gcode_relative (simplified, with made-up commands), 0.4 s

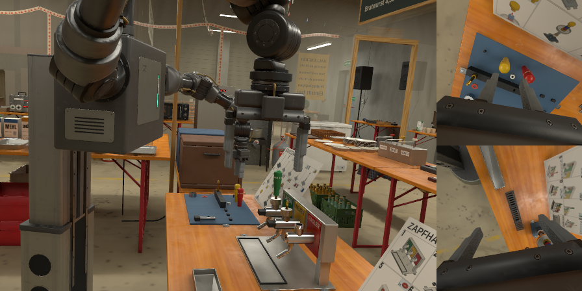R 436 -359 1170, 0 0 -100, 99 17 0, 110. L 373 689 912, 0 -1 -100, 43 -90 0, 42. Base. Camera 409 -989 1287, -8 99 -15, 99 9 7

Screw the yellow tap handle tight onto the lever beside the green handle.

T2 G91 G1 X-2.7 Y9.1 Z-12.0 A0.0 B-0.1 C1.6 S42.1
